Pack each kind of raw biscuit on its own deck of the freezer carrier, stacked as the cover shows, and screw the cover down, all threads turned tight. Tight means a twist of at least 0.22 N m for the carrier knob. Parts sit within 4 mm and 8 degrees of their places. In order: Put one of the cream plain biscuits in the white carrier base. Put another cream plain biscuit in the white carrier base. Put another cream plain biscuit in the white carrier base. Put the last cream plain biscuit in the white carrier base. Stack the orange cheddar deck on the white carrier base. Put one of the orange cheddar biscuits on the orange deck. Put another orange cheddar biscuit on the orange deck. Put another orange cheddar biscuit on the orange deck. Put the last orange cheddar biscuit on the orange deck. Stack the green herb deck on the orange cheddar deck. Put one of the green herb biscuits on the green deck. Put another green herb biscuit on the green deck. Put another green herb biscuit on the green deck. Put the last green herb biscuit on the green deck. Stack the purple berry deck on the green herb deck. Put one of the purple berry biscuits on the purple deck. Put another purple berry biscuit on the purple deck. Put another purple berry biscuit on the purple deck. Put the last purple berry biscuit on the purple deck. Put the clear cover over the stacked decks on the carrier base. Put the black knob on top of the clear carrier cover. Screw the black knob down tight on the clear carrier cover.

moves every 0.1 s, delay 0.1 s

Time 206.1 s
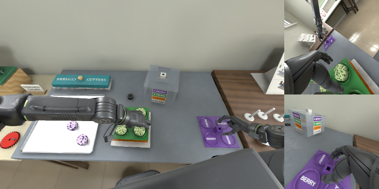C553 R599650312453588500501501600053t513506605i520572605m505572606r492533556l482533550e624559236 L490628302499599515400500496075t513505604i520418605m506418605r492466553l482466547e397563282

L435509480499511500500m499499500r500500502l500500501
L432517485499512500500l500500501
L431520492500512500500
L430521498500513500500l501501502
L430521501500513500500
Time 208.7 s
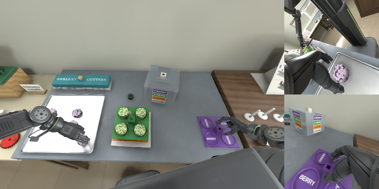C553 R600654313452588501501499600043t513510605i520567605m505565606r492533556l482533550e615581225 L424651299505599513406500535075t513504604i520417605m505417605r492466555l482468550e376565249

R499511499t500504500i500495500m500494500e485525495
Rt500504500i500494500m500494500e495508499
R500501500500500499500t500504500i500495500m500494500
R500500499t500505500i500495500m500494500
Rt500505500i500494500m500500499
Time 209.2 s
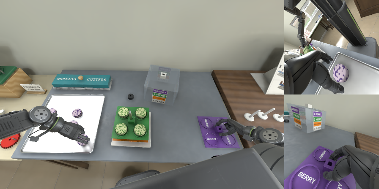C553 R600657313453588501501500600028t513516605i520558606m505556606r492533556l482533550e611587223 L424651299505599513406500535075t513504604i520417605m505417605r492466555l482468550e376565249

Rt500505500i500494500
Rt500501500i500494500
Rt500509498i500496499m500494499
Rt501520495i499491497m499488497r500500498l500501498
R500497499t503531488i498487494m499484494l501500498
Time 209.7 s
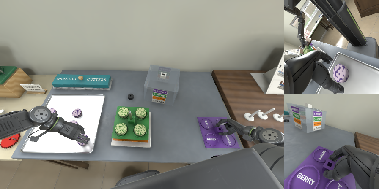C553 R600657313453588501501500600024t513519605i520555606m505555605r492533555l482533550e611587223 L424651299505599513406500535075t513504604i520417605m505417605r492466555l482468550e376565250

R500490499i498486494r500500497
R500478499t503531488i498485494m499485494l501500498
R501462499500497500500t503530489i498484495r500500498e515469499
R500446499500493500500r500500498l500500498
R497436500500488500500r500500498l500500498
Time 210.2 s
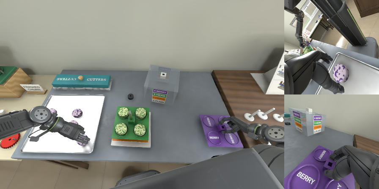C553 R600646313454589499498500600022t513520605i520554605m504554605r492533552l483533547e615578222 L424651299505599513406500535075t513504604i520417605m505417605r492466555l482468550e376565250

R491433501500484501500
R477437502500480501500r500500498l500500498
R461445502500478501500e509484511
R446460502500476500500e510489519
R436472503500475500500m501485493r500501498l500501499e512491528
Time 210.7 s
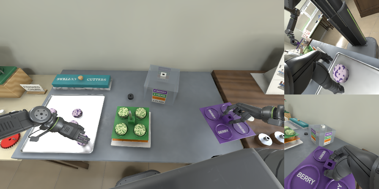C553 R588621313456589486470500595022t513520605i520554606m504554605r492533549l482533544e620568225 L424651299505599513406500535075t513504604i520417605m505417605r492466555l482468550e376565250

R430481503500474501500e513492539
R428484503500474501500e513492548
R428486503500474501500
R429486503500473501500r499501499l500501499e510478570
R428486503500473501500e504469582
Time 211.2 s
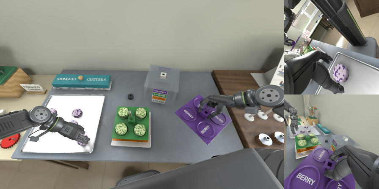C553 R558614314465588470435501576022t513519605i520554606m506554605r492534548l482534543e625562247 L424651299505599513406500535075t513504604i520417605m505417605r492466555l482468550e376564249

R427486503500473501500
R426486503500473501500
R427486502500474501500t504531488r500502500
R427486502501475501500
R427486502501475501500
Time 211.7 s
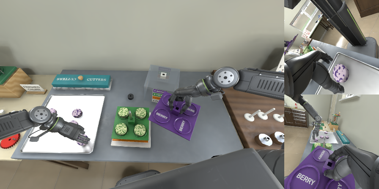C553 R527608315479588457411501545022t513519605i520554606m506554605r492536547l482535543e618550286 L424651298505599513406500535075t513504604i520417605m505417605r492466555l482468550e376564249

R427486502501476500500e441481579
R427486503501478500500e436483570
R427487503501480501500e430487561
R431490502500482501500e431494550
R444500501500486501500e440502537
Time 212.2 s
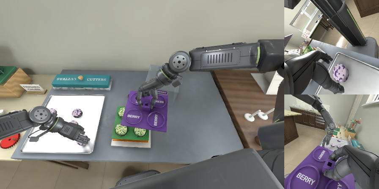C553 R497603316495588453401501513022t513519605i520554606m506554605r492537547l482535542e591544315 L424651298505599513406500535075t513504604i520417605m505417605r492466555l482468550e376564249

R460508500501491501500
R479508500
R492504500501499501500
hold
hold
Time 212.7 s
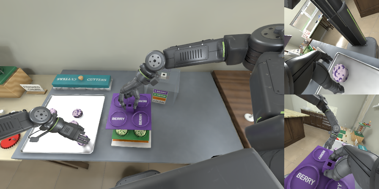C553 R486606316498588453400500504022t513519605i520554606m506554605r492537547l482535542e579546321 L424651298505599513406500535075t513504604i520417605m505417605r492466555l482468550e376565249

hold
hold
R501500500
R500501500501501500500t505531489
R500503500502501500500
R500504499503502500500
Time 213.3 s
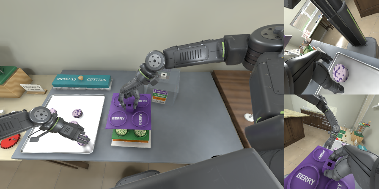C553 R486606316498588453400500505022t514519605i521554606m506554605r492537547l482535542e579546321 L424651298505599513406500535075t513504604i520417605m505417605r492466555l482468550e376565249

R499505499503502501500
R500507499
R500511499
R501514499
R501515499
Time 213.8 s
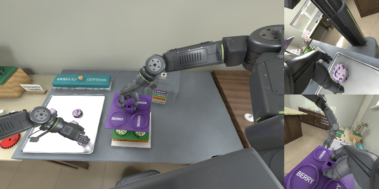C553 R486610317496590456400499507022t515519605i521554606m506554605r492537547l482535542e579547321 L424651298505599513406500535075t513504604i520417605m505417605r492466555l482468550e376565249

R501515499
R501515499
R501518499e493508503
R501521499e492508503
R500526499t502531488i497484494e494514502
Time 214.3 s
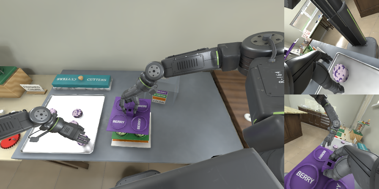C553 R486618316496590456400499507022t515519605i521554606m506554605r492537547l482535542e577551322 L424651298505599513406500535075t513504604i520417605m505417605r492466555l482468550e376565249

R501528499
R501524499
R501518499
hold
hold
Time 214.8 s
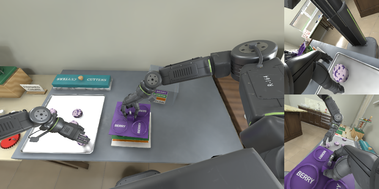C553 R486628316496590456400499507022t515519605i520554606m506554605r492537547l482535542e576557322 L424651298505599513406500535075t513504604i520417605m505417605r492466555l482468550e376565249

R501500499
hold
hold
R500499499500497499500
R500499499500494500500
hold
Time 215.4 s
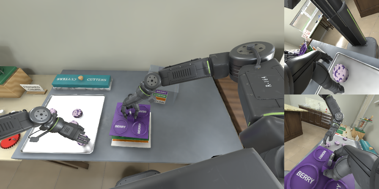C553 R486629316498590456400500504022t515519605i520554606m506554605r492537547l482535542e575558323 L424651298505599513406500535075t513504604i520417605m505417605r492466555l482468550e376565249

R501499499500497500500t501530488i498485494
R501499499
hold
hold
Rt501516496i499492498m499492497 L501507499t500493500i500505500m500505500
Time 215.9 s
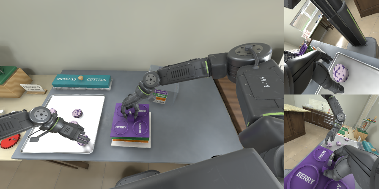C553 R486629316499590456400500501022t514519605i520554605m506554605r492537547l482535542e575559323 L424651298505599513406500535075t513504604i520417605m505417605r492466555l482468550e376565249

R501496500t501500500i500500501m500499500 L501514499
R501486506t500499500i500501500m500501500 L501519499i500505500m500505500
R502473513501500500500t500499500i500502500m500502500 L501518499t500494500i500505500m500505500
R508463526503501500500t500499499i500502499m500502499e507480499 L501512499t500493500i500505500m500505500
R516459536505502499500t500498500i500503500m500503500e513476496 L501506499t500493500i500505500m500505500
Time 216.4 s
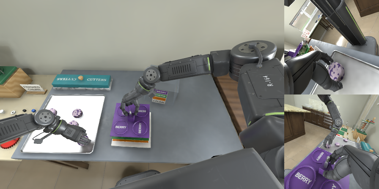C553 R486621321499590457400500502026t514517605i520556606m506556605r492537547l482535542e576555322 L424658298505599513406500535057t513495604i520425605m505425605r492466555l482468550e378568250

R527466544508504499500t499494500i500508500m500509500r500498502l500499503e518480493 L501501499500500500500t500494500i500505500m500505500
R536477549510505499500t499490500i500513500m499514500r500499503e521487491 Lt500495500i500505500m500505500
R542488552512506498500t499491500i500513500m499513500r500499504l500498505e521492490 Lt500495500i500505500m500505500
R545493553513506498500r500499503l500499502e521495489 Lt500499500i499500500m501500500
R545496552514507498500r500498503e517497491 Lt500495500i499501500m500501500r500500499l501499499
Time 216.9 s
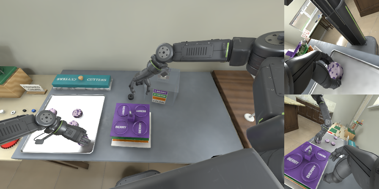C553 R501612343498596471400501509051t513507605i520571606m506571605r492535551l482533547e585548318 L424658298505599513406500535049t513491604i520430605m505430605r492466555l482468550e378569251

R545497552515507498500r500498503l501500501 Lr500500498l501499498
R545497552515507497500m500501500 Li500502500m500502500
R545498552514506497500r500500502 Li500503500r500500498l500500498
R544500551513506497500t500501500l500500501 Lm500503500r500500498l500500498
R541504549511505498500l500500501e499505500 Lt500496500r500500498
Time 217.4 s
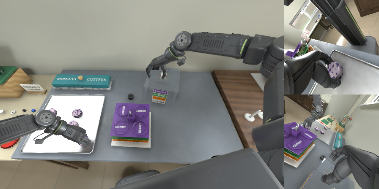C553 R520611367499600492402501519053t513506605i520572606m506572605r492533554l482533548e591549315 L424658298505599513406500535047t513489604i520430605m505430605r492466553l482467547e378568251

R532512538509504499500r500501501l500500501
R521518524506502499500l500500502
R510516511
L500500499
R501502500
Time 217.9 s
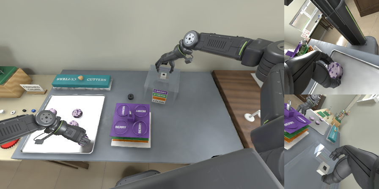C553 R529616379500600500403500522053t513507605i520572606m506572605r492534555l482533550e590552315 L424658298505599513406500535046t513489605i520430605m505430605r492466551l482467547e378569250

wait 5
L501499499
hold
L501500499t500496500i500503500m500502500
hold
hold
hold
L501486499
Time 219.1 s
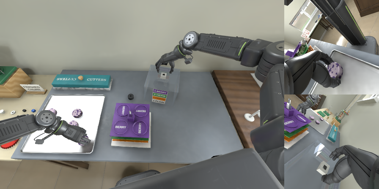C553 R529617379500600500403500523053t513507605i520572606m506572605r492534555l482533550e590552315 L424659298505599513406500535045t513488605i520431605m505431605r492466551l482467547e378569251

L503472500e495485496
L512456501500503500500t500495499m500503499e495479499
L524449502500505500500e497476504
L539450504500509500500
L550456505500511500500
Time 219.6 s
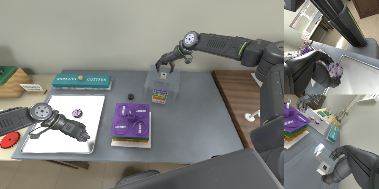C553 R529616379500600500403500523053t513507605i520572606m506572605r492534555l482533550e590552316 L432641299505599513408500540044t513488604i520431605m505432605r492466551l482467547e376560251

L557462507500512500500
L559465507500512499500e520489541
L560466507500513499500
L561467506500513499500
L562470506500512500500
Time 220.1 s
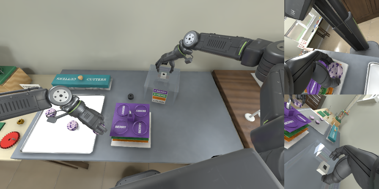C553 R529616379500600500403500523053t513507605i520572606m506572605r492534555l482533550e590552315 L457625303508599512418500557044t513487604i520431605m505432605r492466551l482467547e385555268

L559477506500510500500e535493542
L545494504500507499500e530500532
L528510502500504499500e522506521
L512514500e513509511
hold
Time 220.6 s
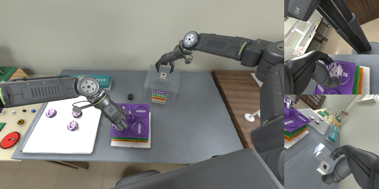C553 R529617379500600500403500523053t513507605i520572606m506572605r492534555l482533550e590552315 L475624305509599510424500565043t513487604i520431605m505432605r492466551l482467547e396555281

hold
hold
hold
L499506499
L498512499
L498514499
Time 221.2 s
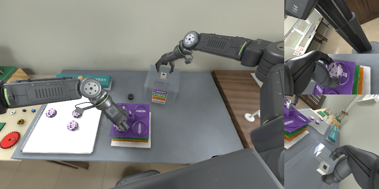C553 R529616379500600500403500523053t513507605i520572606m506572605r492534555l482533550e590552315 L475626305509599511424500565043t513487604i520431605m505432605r492466551l482467547e396557281

L499512499
L500507499
hold
hold
L499500498
